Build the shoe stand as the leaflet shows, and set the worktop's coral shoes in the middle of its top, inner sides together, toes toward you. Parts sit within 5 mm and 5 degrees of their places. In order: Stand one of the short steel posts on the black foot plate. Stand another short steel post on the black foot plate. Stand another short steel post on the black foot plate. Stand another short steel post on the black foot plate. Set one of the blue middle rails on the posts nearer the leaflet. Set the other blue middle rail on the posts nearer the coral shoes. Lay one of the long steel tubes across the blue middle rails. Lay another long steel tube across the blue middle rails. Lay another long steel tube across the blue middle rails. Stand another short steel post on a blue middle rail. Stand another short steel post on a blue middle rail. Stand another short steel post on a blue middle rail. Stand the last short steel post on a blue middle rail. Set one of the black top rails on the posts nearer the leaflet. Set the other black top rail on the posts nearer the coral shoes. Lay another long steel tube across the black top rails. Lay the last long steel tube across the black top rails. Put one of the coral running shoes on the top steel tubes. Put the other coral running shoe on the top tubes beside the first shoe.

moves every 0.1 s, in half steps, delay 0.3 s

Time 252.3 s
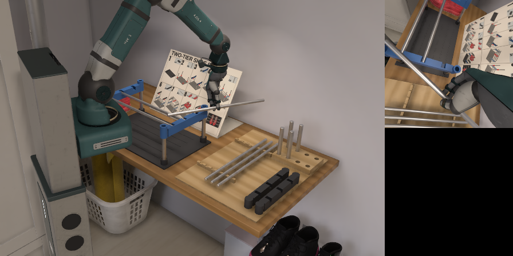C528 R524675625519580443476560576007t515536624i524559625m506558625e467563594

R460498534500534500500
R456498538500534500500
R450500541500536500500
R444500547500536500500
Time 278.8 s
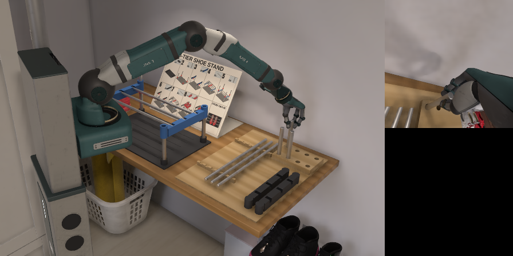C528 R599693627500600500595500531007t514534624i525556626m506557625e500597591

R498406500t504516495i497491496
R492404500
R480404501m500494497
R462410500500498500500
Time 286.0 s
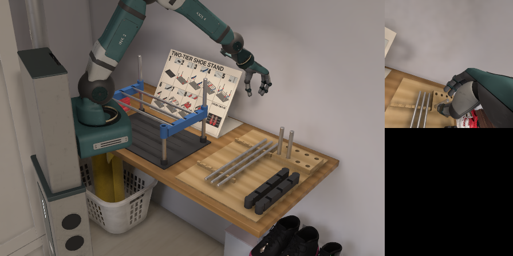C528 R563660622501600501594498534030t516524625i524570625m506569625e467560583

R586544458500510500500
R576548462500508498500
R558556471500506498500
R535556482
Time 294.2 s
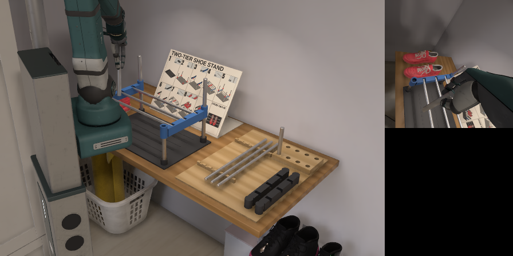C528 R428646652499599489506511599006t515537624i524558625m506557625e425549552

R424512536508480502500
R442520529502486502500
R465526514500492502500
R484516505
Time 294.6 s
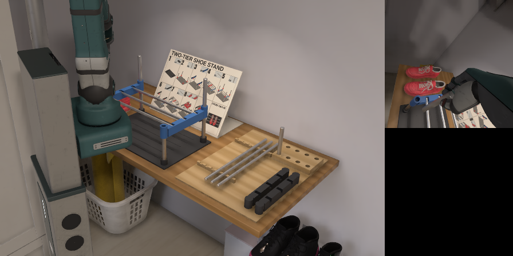C528 R414647660499600505491495599006t515536624i524558625m506557625e427548555

hold
R496500500
hold
hold
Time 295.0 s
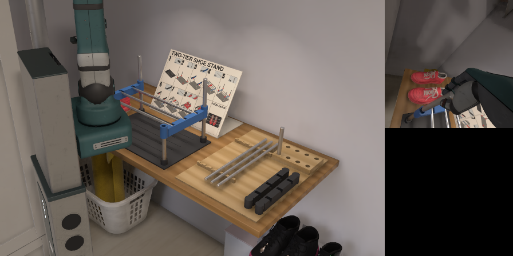C528 R406651664498600505484495599006t515536624i524558625m506557624e427548563

hold
R504502498
R506506498
R504510498500500500500
R502512500
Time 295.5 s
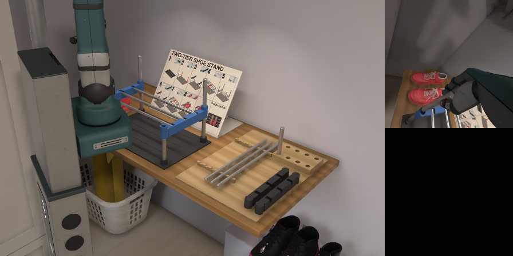C528 R405651664498600505484494599006t515536624i524558625m506557624e427548564

R500510500
R500510498
R500508498
R500508500
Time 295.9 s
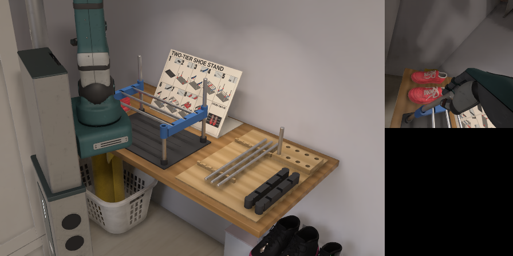C528 R406653664498600506485494599006t515536624i524558625m506557624e427548565

R496508502
R492508502500498500500
R494510502
R498514500
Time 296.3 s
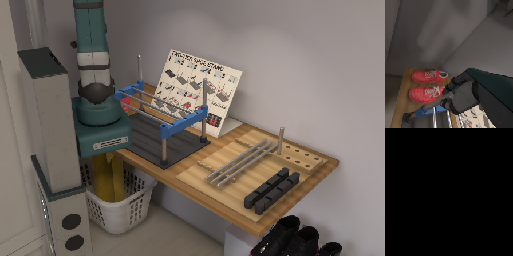C528 R406655664498600505485494599007t515536624i524558625m506557624e426548566

R500514500
R500512500
R498508498
hold
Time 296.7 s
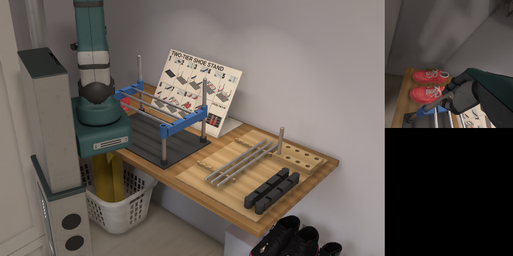C528 R405657664498600505484494598007t515536624i524558625m506557624e426548569

hold
R500500500
Rt501514496i498492497m500494497
Rt500505499i499497499m500498499
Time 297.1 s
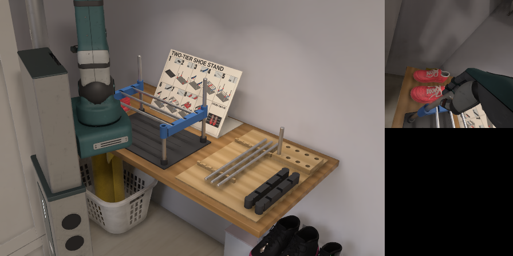C528 R405659664498600505484494598007t515536624i524558625m506557624e426548570

Rt500499500i500501500m500501500
Rt500497500i500503500m500503500
Rt500495500i500505500m500505500
Rt500490500i500510500m500512500
Ri500508500
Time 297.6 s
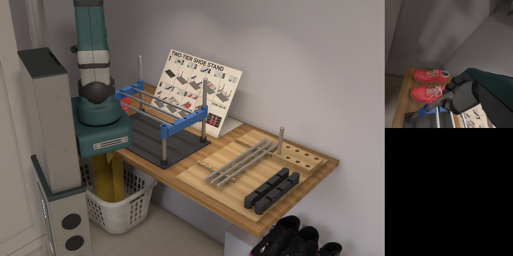C528 R405659664498600505484494598010t515534624i524560625m506558625e426548571

Rt500495500m500506500
hold
hold
R500496500
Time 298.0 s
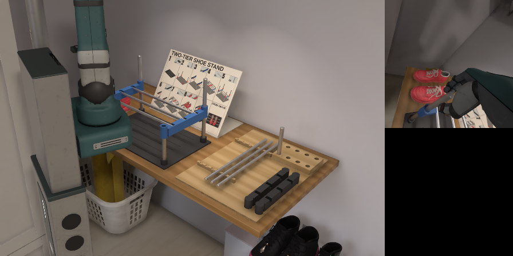C528 R405659664498600505484494598029t515525624i524569625m506569625e426548571

R500478500
R500456500
R506436496
R518430495500504500500
R551450487500516502500
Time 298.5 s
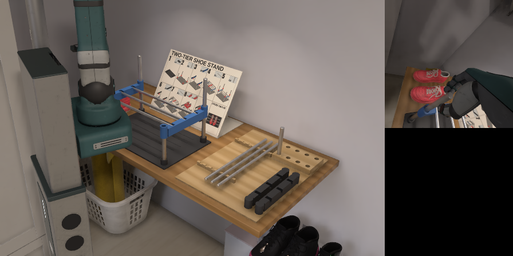C528 R405657664498600505484494598030t515524624i524569625m506570625e426548569

R581476478498526502500
R591492477492528502500
R589498479486528499500
R589502481484528501500
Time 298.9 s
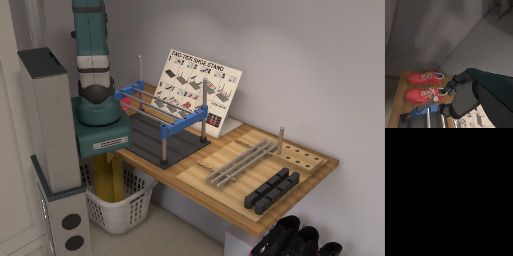C528 R410644663498600506489494599030t515524624i524569625m506570625e428548556

R593502481484530501500
R597500477488532501500
R599502475492532502500
R602502473496534500500
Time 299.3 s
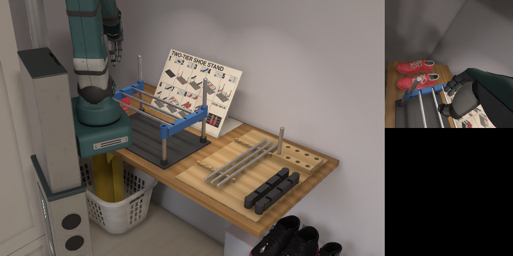C528 R428643657497600498511502599030t515524624i524569625m506570625e425549551

R606502471500534500500
R606500469504534498500
R602500469506532496500
R596502471510530495500
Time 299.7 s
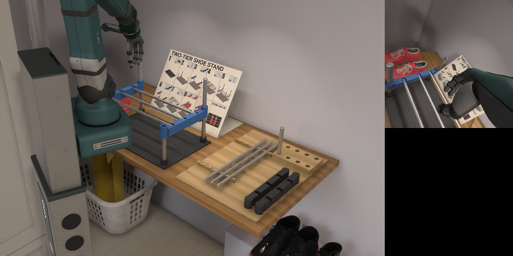C528 R447643652493600493534509594030t515524624i524569625m506570625e422549552

R594504471512530493500
R596502469510530493500
R600500467506530494500
R606502467502530496500
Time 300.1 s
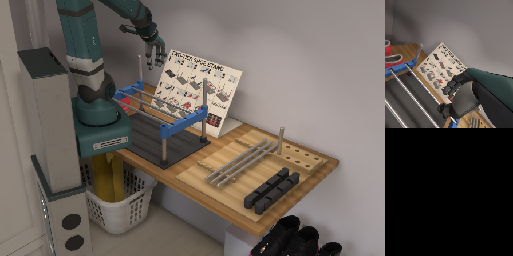C528 R467643647494600500556504583030t515524624i524569625m506570625e418549554

R612502466500530498500
R614502466500530500500
R614502464500528500500
R612504464500526500500
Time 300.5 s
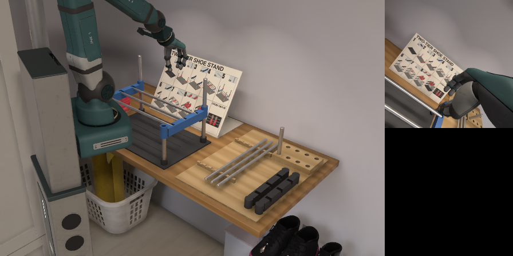C528 R487643642497600506573498568030t515524624i524569625m506570625e419548559

R612508464500526500500
R610516464500524500500
R608526464500522498500
R604538465502520498500
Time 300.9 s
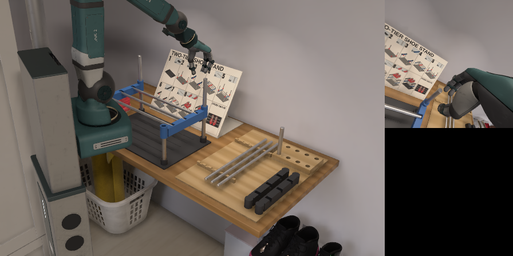C528 R510644636497600507586499551030t515524624i524569625m506570625e428548568

R602544467502518500500
R600548467500516500500
R600548469500516500500
R598548469502516500500
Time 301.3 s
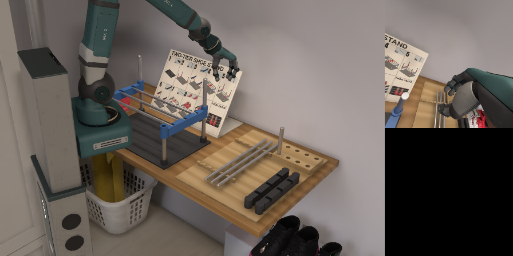C528 R533649629498600508593499536030t515524624i524569625m506570625e443550576

R598550469502516500500
R598550469502514498500
R598550469500512498500
R598550469500512500500
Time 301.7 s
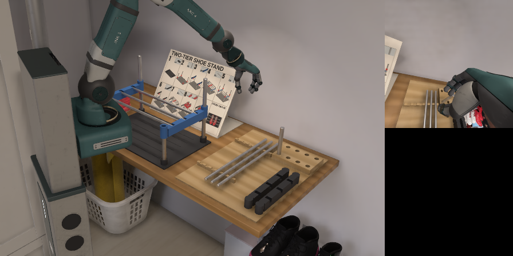C528 R554658624497600509597501525030t515524624i524569625m506570625e461556581

R594552471502512500500
R577558476502510498500
R555564481502506498500
R531556488500504498500
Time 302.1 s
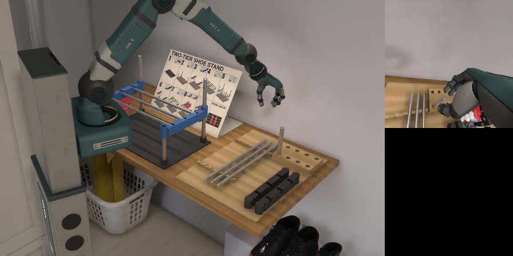C528 R575669618497599510599502515030t515524624i524569625m506570625e478567583

R512542495
R504524498
hold
hold
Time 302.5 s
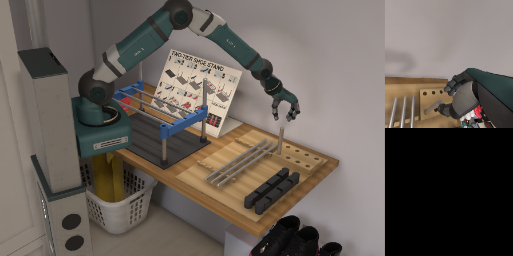C528 R587681614497599511599502510030t515524624i524569625m506570625e490578584

hold
hold
R500516500
R500530498
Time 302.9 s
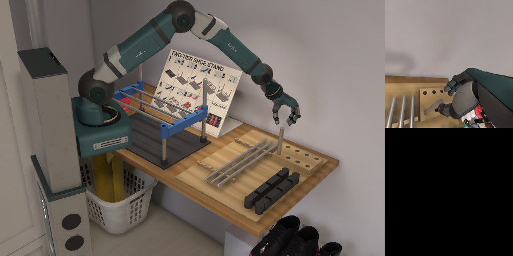C528 R588684614498599511600501510030t515524624i524569625m506570625e491580584

R500538498
R500536500
R500534500
R500528500
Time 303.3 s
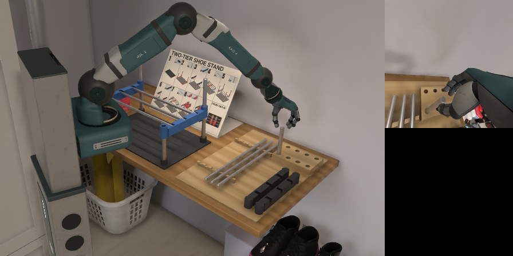C528 R588688613498599511600501510030t515524624i524569625m506570625e492582584

R500516500
R500506500
hold
hold
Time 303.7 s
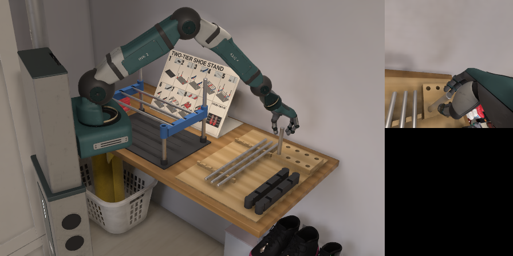C528 R588695613498599511600501510030t515524624i524569625m506570625e495585585

Rt500505500i500496500m500496500
hold
Ri500496500
Rt500504500i500496500m500496500
Ri500496500
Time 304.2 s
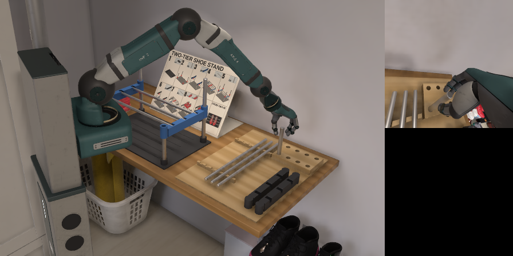C528 R588695614498599511600501510026t515527624i524567625m506568625e495586585

Rt500503500i500496500m500496500
Rt500504500i500496500m500496500
Ri500496500m500496500
Rt500504500i500496500m500496500
Rt500499500i500501500m500496500
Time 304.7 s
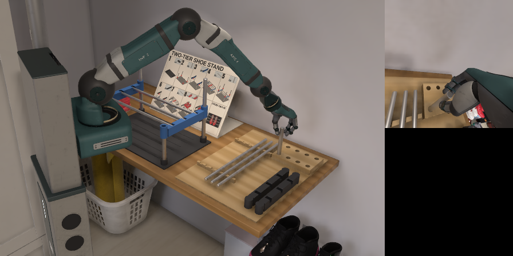C528 R588695614498599511600501510016t515532624i524562625m506563625e495586585

Ri500501500m500496501
Rt500504499i500497499m500499500
Rt501513496i499493498m500498498
Rt501514496i499493498m500498497
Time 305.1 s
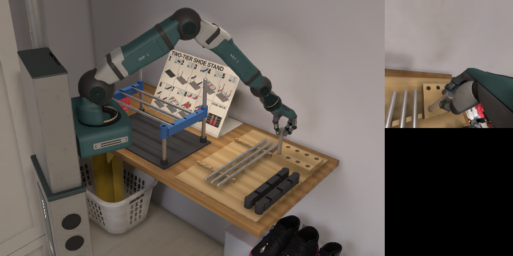C528 R588695614498599511600501510011t515533625i524560626m506558625e495586585

R500496500t502514496i498493498m500496498
R500478500t502514496i498491497m500495498
R498456500
R498434500i498490497
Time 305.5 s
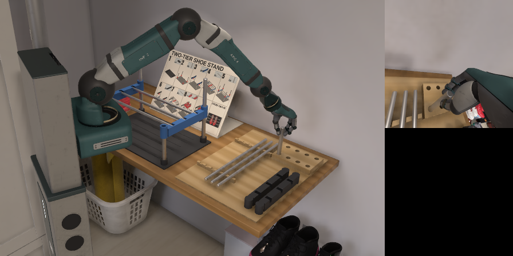C528 R588695614498599511600501510007t514536624i524559625m506557624e495586585

R500416500
R500406500
R498402500
R492400498496494502500
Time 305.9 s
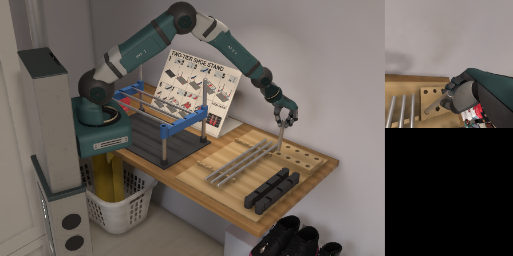C528 R588684613498599511600501510007t515536624i524560626m506557625e492581584

R482404495490488505500
R466414492482476509500t503514495i498490496
R448428489473464513500t503516494i498488496m499494497
R437456487469456514500t503518493i498488495m499493496
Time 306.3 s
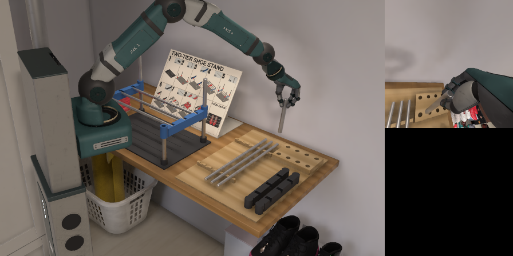C528 R586663613497600509599502513007t515536624i524560626m506557625e484572582

R429480484469450516500
R429492484469448518500t503518493i497487495m500494497
R427496484471446519500m500497499
R427496482473446519500
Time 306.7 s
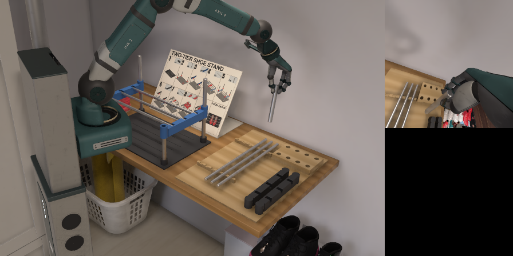C528 R574650609489599487591515538005t515537624i525560626m506555623e476564580

R425494482475444519500
R425494482477444521500
R425496482479444521500
R427496480483442521500
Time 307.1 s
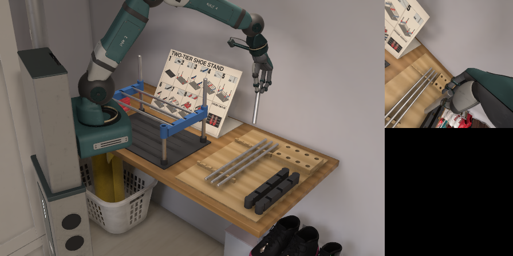C528 R558648605488592462567536565004t515538624i525560626m505554623e469560580

R427496480485442521500
R425494480487442523500i497485494
R423494480489442523500
R425494478491442524500
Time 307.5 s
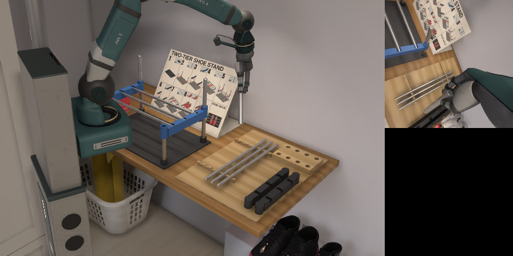C528 R542646600496584445528553580004t515538624i525560626m505554623e462556579

R425494476493442524500
R425494476495442526500
R423494476497442526500
R423494476499442528500
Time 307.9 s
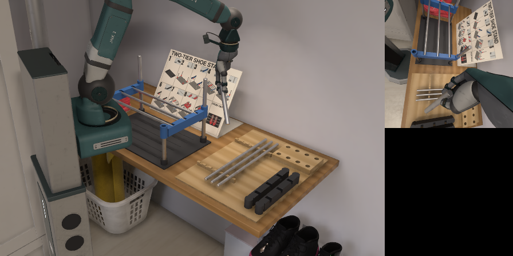C528 R526645595509580440484561578004t515538624i525560625m505554623e454553577

R425494476501444528500
R429494480503444528500
R431496486505444528500i496485494m501498499
R436498497507444528500
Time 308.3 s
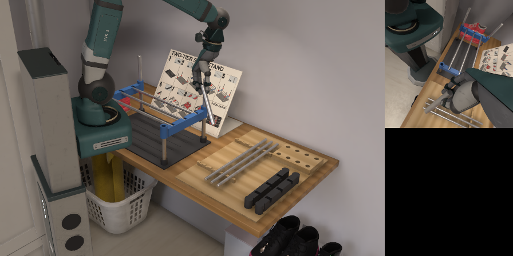C528 R510643590519581445441554560004t515538624i525560625m505554623e445550575

R442500503506444530500
R447504511508444530500
R451506518509444528500
R455508524509444528500
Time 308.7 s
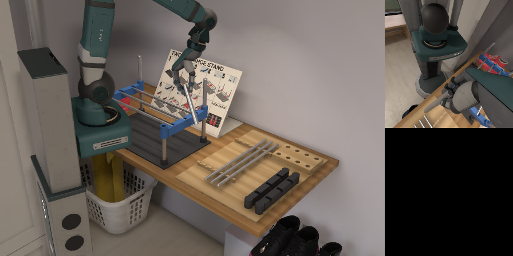C528 R496642589523588458412538530004t515537624i525560626m506554623e438548572

R459508528509444528500
R462510530509444528500t503517493i496484494m500499500
R464510532511446527500
R466512530509452526500
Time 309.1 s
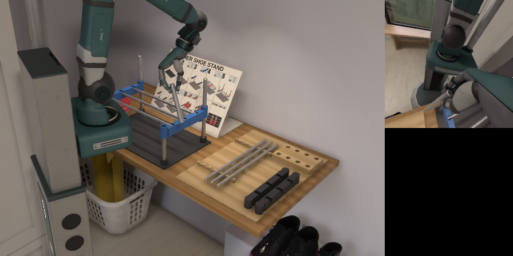C528 R485644594519594473402517491004t515537624i525560626m506554623e436548573

R473518527507458524500
R483524517505472516500
R492528508504486508500
R496518500502494504500
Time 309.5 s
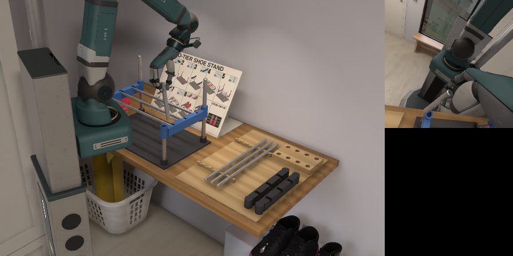C528 R476647602507598484411499454004t515538623i525560626m506554623e438549577

hold
hold
R502498500
Ri496483493
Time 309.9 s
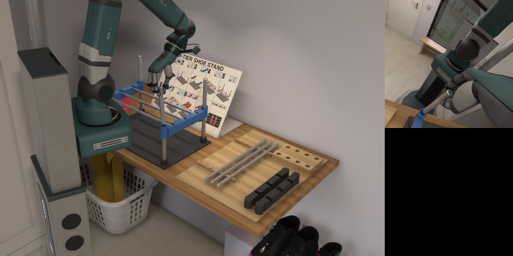C528 R474651604503599487417495445004t515538623i525560626m506554623e441550580

hold
hold
R500508500
R502514500
R502514500
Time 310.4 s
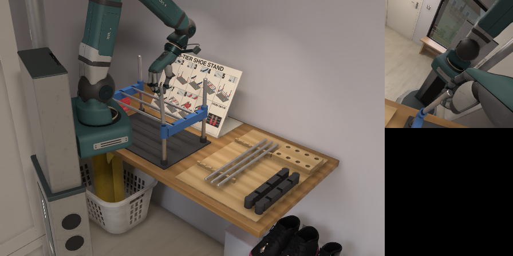C528 R474651604503599487417495445004t515538623i525560626m506554623e441550580

R502510500
R500508500
R500510500
R504508498500502500500
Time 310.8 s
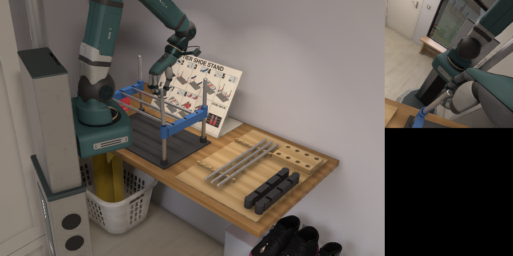C528 R474653604503599487417495445004t515538623i525560626m506554623e442550581

R508504494500504500500
R510502495500506500500
R508504494t504517494i496482493m500500501
R504508498500502500500
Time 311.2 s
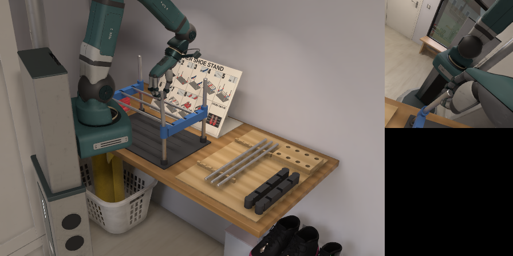C528 R475655604502599487416495446004t515538623i525560626m506554623e443551582

R500512500
R500514500
R500514500
hold
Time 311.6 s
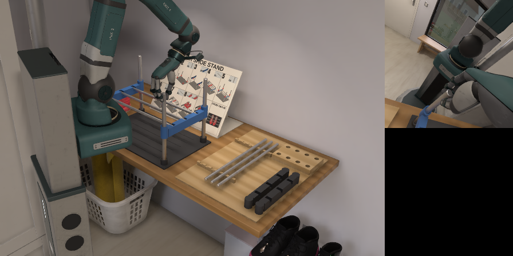C528 R477656602502599487415495448005t515537624i526559626m506554624e445551583

hold
hold
R500500500t502509497i497491497
Rt501500500i500499500
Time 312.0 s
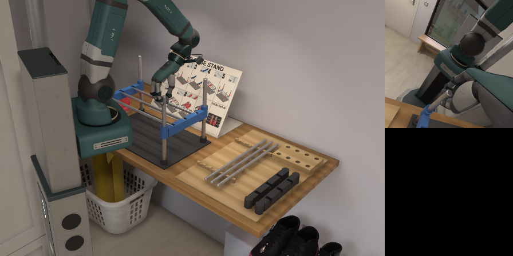C528 R477659602502599487415495448004t515537624i526559626m506554624e446551584

Rt500498500i500502500m500502500
Rt500496500i500504500m500505500
Rt500490500i500510499m500513500
Rt500488500i499511499m500516501
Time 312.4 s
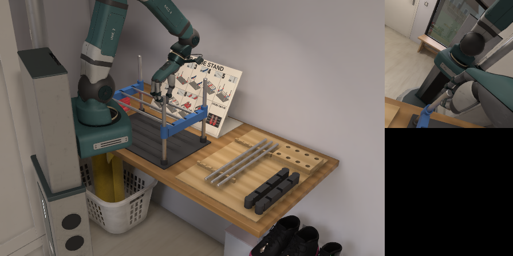C528 R477659602502599487415495448006t515536624i526560626m506554624e446551584

Rt500492501i498507500m500510501
Rt500496500i498501500
hold
hold
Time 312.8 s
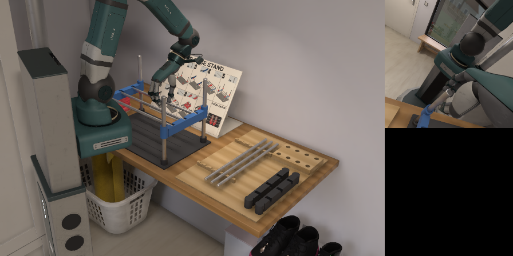C528 R477659602502599487415495448029t515526624i526570625m506569625e446551584

R500490500
R500470500
R502448498500502500500
R508434494500506500500
R531442486500514500500
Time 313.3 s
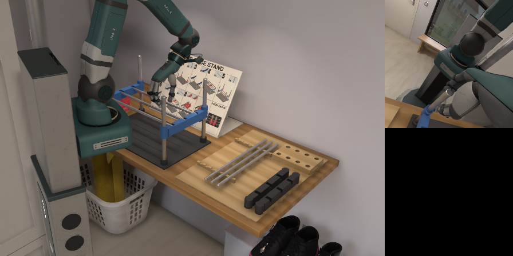C528 R477658603502599487415495448032t515524624i524570625m506570625e446551584

R564468471500528500500
R586494460498536500500
R590512457496538498500
R586528458494538492500
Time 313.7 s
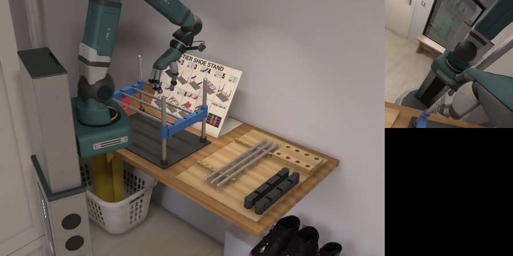C528 R479646601502599487412495453032t515524624i524570625m506570625e441550579

R582542464493538488500
R580552466491538488500
R580556468489536487500
R578558468489536485500
